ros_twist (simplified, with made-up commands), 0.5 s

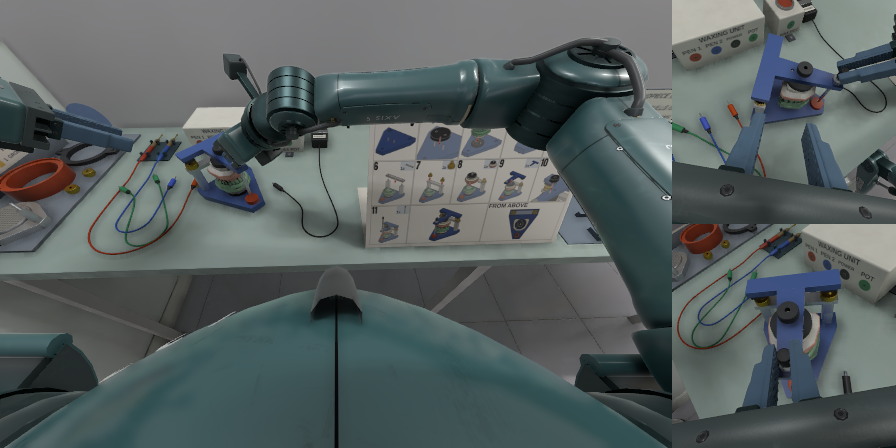R 475 196 149, 40 68 -61, 86 -50 0, 12. L 430 350 206, 54 -46 -71, -64 -77 1, 37. Base. Head 0 52. Camera 104 0 403, 62 0 -79, 0 -100 0

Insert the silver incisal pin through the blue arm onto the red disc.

right_twist: {linear: {x: 0.000, y: 0.001, z: -0.003}, angular: {x: 0.01, y: 0.01, z: 0.00}}
right_gripper: {position: 0.028}
left_twist: {linear: {x: 0.000, y: 0.000, z: 0.000}, angular: {x: 0.00, y: 0.00, z: 0.00}}
left_gripper: {position: 0.037}
cmd_vel: {linear: {x: 0.000, y: 0.000}, angular: {z: 0.000}}
head: {pan: 0.00, tilt: 0.00}
